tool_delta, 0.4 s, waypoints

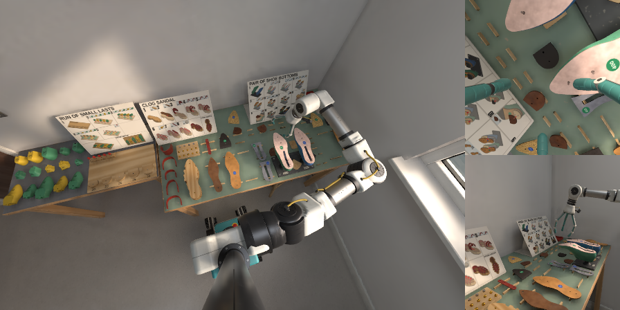R 294 886 580, -9 96 25, -77 10 -63, 95, tips 0 -54 199, 46 27 199, -47 27 199. Base. Camera 1879, -1 91 41, 100 1 0

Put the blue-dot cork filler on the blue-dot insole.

R426518515507500417501t500500500i500500500m500500500 B500500500
